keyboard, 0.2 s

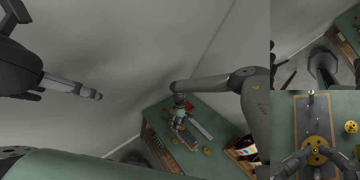R 346 659 260, 24 84 -48, -87 -3 -50, 7, tips 0 -13 145, 23 88 141, 0 12 147, -23 82 142. L -163 159 139, 6 91 42, 99 0 -15, 126, tips 0 76 145, 23 -74 147, 0 -74 147, -23 -74 147. Base. Camera 752, 0 74 67, 100 0 0

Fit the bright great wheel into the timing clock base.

R> f14 x7 thumb 0 -3 0 middle 0 4 1
